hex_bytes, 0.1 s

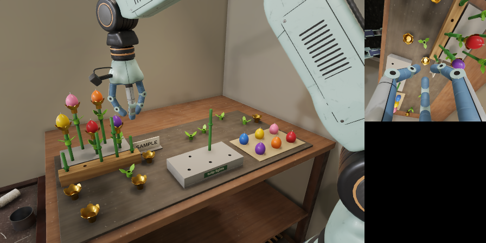R -152 240 605, 0 100 4, -35 -3 93, 24, tips 0 -20 147, 18 10 146, -17 10 146. Base. Camera 452, -1 41 91, 100 2 0

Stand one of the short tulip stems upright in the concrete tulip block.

915821825801806836D35800800800800800800800800800800800800
